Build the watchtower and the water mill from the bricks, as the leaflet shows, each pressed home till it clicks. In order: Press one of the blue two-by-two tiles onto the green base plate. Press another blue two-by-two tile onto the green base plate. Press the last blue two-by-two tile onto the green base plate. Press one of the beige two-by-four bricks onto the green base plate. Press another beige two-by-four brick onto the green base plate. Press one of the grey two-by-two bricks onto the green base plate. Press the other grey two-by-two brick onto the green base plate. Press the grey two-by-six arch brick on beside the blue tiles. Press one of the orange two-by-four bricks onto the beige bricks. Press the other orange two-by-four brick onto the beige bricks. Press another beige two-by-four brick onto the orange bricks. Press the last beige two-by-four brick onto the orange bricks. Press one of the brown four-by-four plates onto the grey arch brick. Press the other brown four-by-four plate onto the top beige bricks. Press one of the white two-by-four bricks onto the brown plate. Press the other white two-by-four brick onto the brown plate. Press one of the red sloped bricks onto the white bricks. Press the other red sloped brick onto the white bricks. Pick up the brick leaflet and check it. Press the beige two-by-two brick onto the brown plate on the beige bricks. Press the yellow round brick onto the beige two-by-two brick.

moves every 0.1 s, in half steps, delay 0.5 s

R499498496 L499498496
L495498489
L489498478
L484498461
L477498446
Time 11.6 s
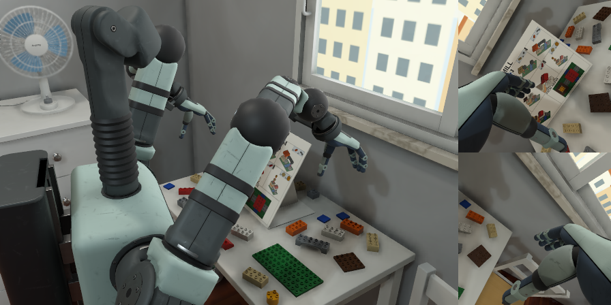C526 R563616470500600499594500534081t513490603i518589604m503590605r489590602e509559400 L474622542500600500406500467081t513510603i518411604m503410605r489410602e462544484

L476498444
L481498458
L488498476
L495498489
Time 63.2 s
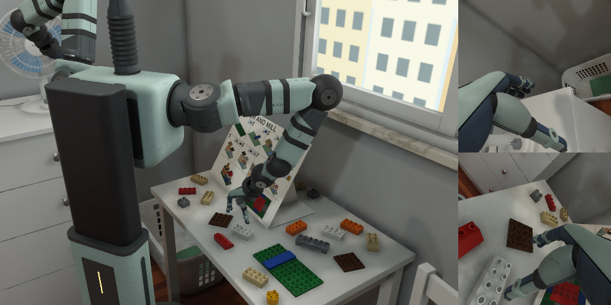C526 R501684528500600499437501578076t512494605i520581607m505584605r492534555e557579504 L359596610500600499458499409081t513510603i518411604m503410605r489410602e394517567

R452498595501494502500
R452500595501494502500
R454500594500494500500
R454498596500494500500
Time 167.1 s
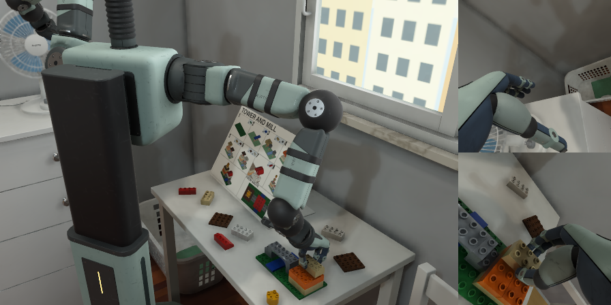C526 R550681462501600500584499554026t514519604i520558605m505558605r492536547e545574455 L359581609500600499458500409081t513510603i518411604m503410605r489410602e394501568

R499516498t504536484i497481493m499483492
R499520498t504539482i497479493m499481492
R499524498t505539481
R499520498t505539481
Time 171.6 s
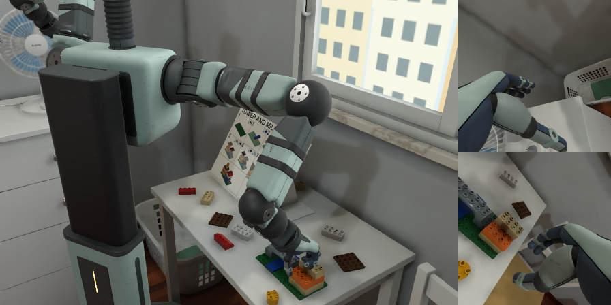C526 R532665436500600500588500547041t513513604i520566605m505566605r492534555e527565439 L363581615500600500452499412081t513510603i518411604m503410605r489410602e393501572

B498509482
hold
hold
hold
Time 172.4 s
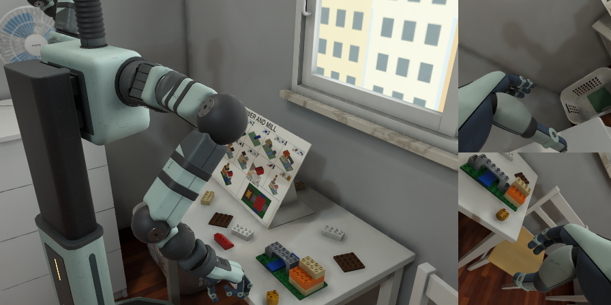C526 R496664418501600499597499525041t513513604i520566605m505566605r492534555e496565423 L372581631500600499433499426081t513510603i518411604m503410605r489410602e393501581

hold
R497502524500494500500t500499500i500501500m500501500e497492499
R493506550500488500500t500496500i500504500m500504500e492486496
R486508578500480500500t500492500i500508500m500508500e490484495
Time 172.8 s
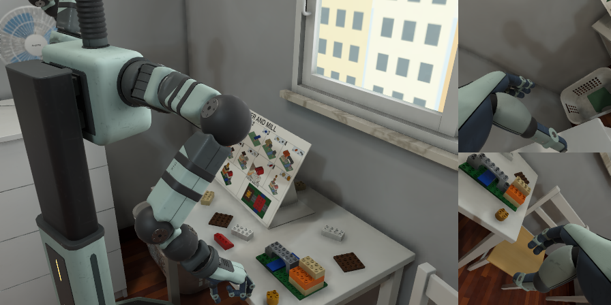C526 R496664418501600499597500526041t513513604i520566605m505566605r492534555e496565423 L372581631500600500433500426081t513510603i518411604m503410605r489410602e393501581

R484510595500472500500t500489500i500510500m500510500e486492494
R483512608500466500500t500488500i500511500m500511500e497498499
R485512607500462500500t500488500i500511500m500512500e518512509
R487514605500460500500i500508500m500508500
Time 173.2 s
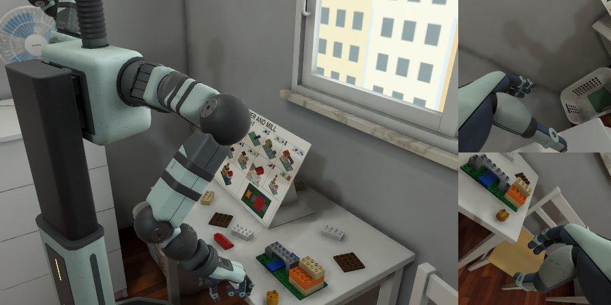C526 R496665422500600499596500529042t513512604i520567605m505567605r492534555e495563423 L372581631500600500433500426081t513510603i518411604m503410605r489410602e393500581

R485514601500460500500
R486512597500462500500
R486510597500460500500
R484512595500460500500
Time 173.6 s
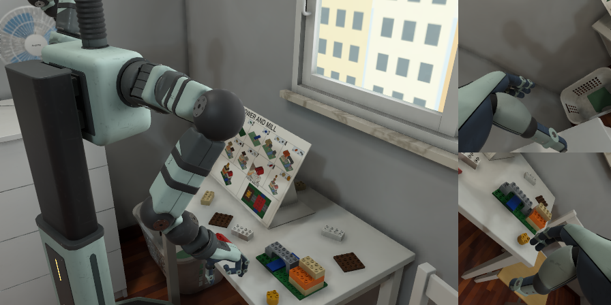C526 R493668442500600499588500548065t512501604i520578605m506578605r492534555e495563423 L372581631500600500433500426081t513510603i518411604m503410605r489410602e393501581

R482512598500460500500
R485512601500462500500
R483512606500462500500
R481514608501464502500
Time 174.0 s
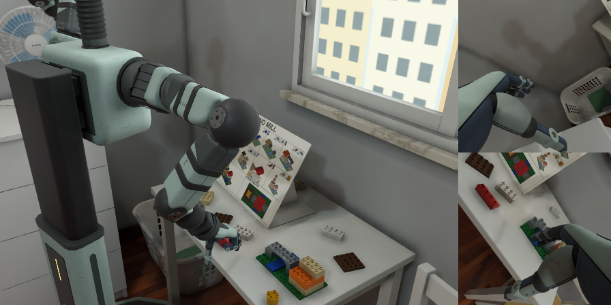C526 R491671464500600499570500572078t512494604i520585605m506584605r492534555e503570428 L372581631500600500433499426081t513510603i518411604m503410605r489410602e393501581

R481514608501468502500
R483514612500476500500
R484514610500484500500
R482514610
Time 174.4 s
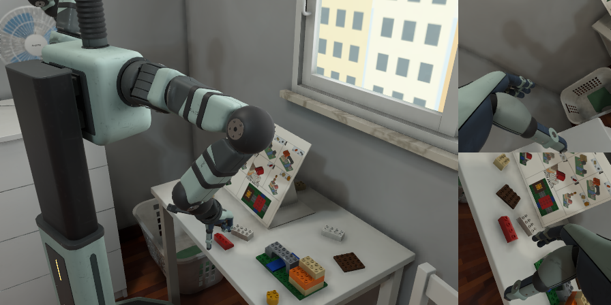C526 R488674486500600499545500589078t512494604i520585605m506584605r492534555e511577436 L372581631500600499433499426081t513510603i518411604m503410605r489410602e393501581

R482512610
R481512608
R481512608
R483514608
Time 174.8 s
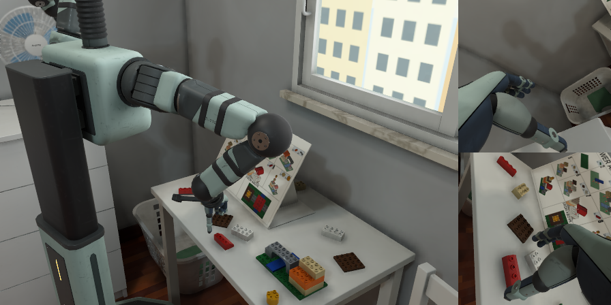C526 R485677510500600500525500597078t512494604i520585605m506584605r492534555e522587456 L373581631500600499433499426081t513510603i518411604m503410605r489410602e393501581

R483514608e494502600
R483512606e485508586
R483512600e480512577
R488510581e479514561
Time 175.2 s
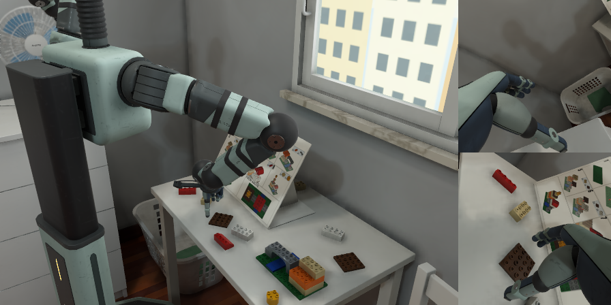C526 R482680534500600500524500597078t512494604i520585605m506584605r492534555e527593482 L372581631500600499433499426081t513510603i518411604m503410605r489410602e393501581

R491508557e481514541
R494504527
R498500507
hold
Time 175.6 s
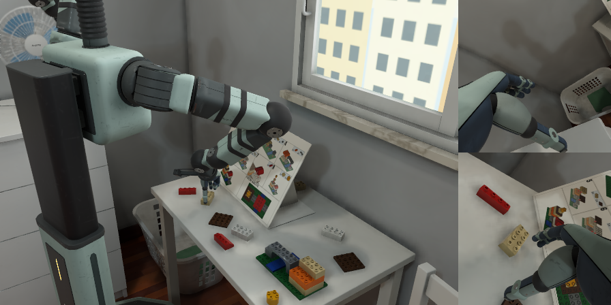C526 R479683558500600500524500597078t512494604i520585605m506584605r492534555e524595503 L372581632500600499433499426081t513510603i518411604m503410605r489410602e393501581

hold
hold
hold
R501500496
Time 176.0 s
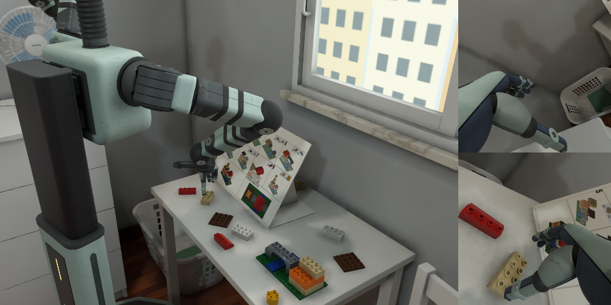C526 R477685569500600500524500597078t512494604i520585605m506584605r492534555e522597508 L372581632500600499433499426081t513510603i518411604m503410605r489410602e393501581

hold
hold
hold
R498510486t500503500i500499500m500499500
R497522478500498500500t500507502i500497501m500496501r500500499
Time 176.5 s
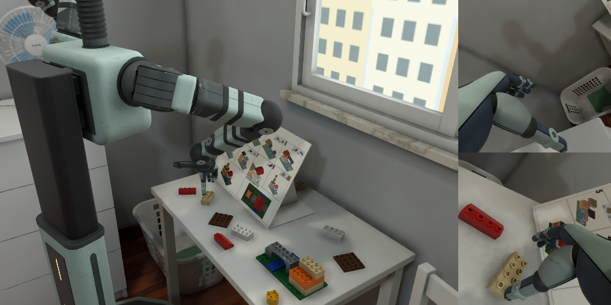C526 R477685569500600500524500597078t512494604i520585605m506584605r492534555e522597508 L372581632500600499433499426081t513510603i518411604m503410605r489410602e393501581

R497532482t500502500i500499500m500499500r500499500
R497534490t500499500r500500501
R499522496r500500501
hold
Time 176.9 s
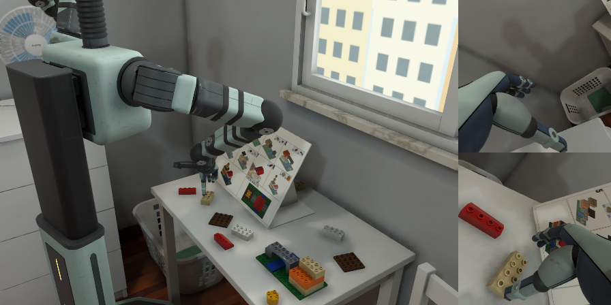C526 R477686568500600500524500597077t512495604i520584605m506584605r492534555e522597508 L372581632500600499433499426081t513510603i518411604m503410605r489410602e393501581

R499500498
hold
Rt500501500i500499500m500498500
R499500498t500504500i500496500m500495500
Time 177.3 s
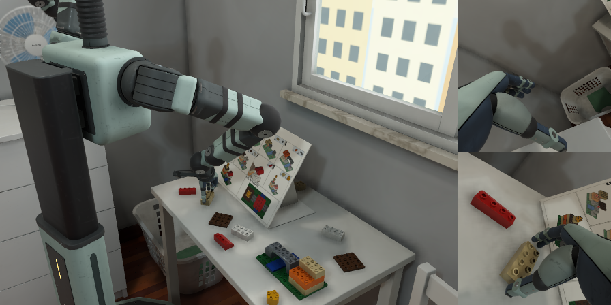C526 R477692566500600500523500597074t512496605i520583606m506583605r492534556e520600508 L372581631500600499433499426081t513510603i518411604m503410605r489410602e393501581

Ri500496500m500495500
R499502498t500503500i500496500m500495500
R499502498t500503500i500496500m500495501
Rt500503500i500496500m500495500
R499500498t500503500i500496500m500495500
Rt500498500i500496500m500500499
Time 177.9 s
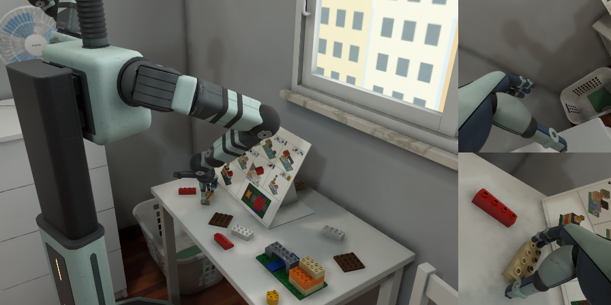C526 R477692566500600500523500597070t512498605i520581606m506580605r492534556e520600509 L372581631500600499433499426081t513510603i518411604m503410605r489410602e393501581

Ri500496500m500501500
Rt500503500i500499500m500499500
R499498498t501513500i500498500m500494500r500500498
R501494496t501522500i499494500m500490499
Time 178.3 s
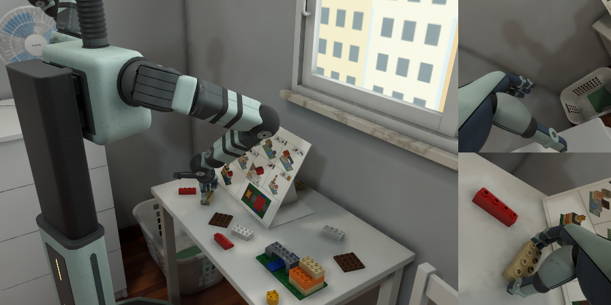C526 R477693566500600500523500597062t513501605i520576606m505575605r492534556e520600509 L372581632500600499433499426081t513510603i518411604m503410605r489410602e393501581

R508484485500498500500t501522499i499491500m500490499r500500497
R518476469500496500500i499489500m500488498
R531474446500488500500r500500498e530466447
R542478426500478500500r500500498
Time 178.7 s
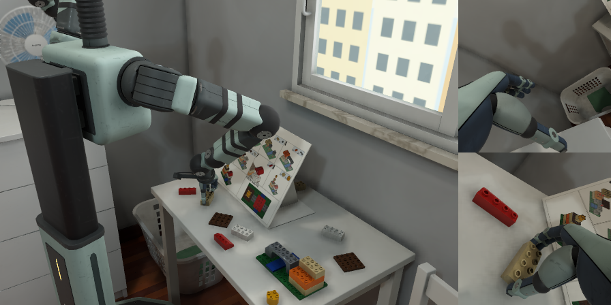C526 R477693566500600500523500597062t512500605i520574605m505575605r492534556e520600509 L372581632500600499433499426081t513510603i518411604m503410605r489410602e393501581

R549480416502472499500r500500498
R554482412502468499500
R554482410500466500500r500500498e516448403
R552482412499464498500e508448403
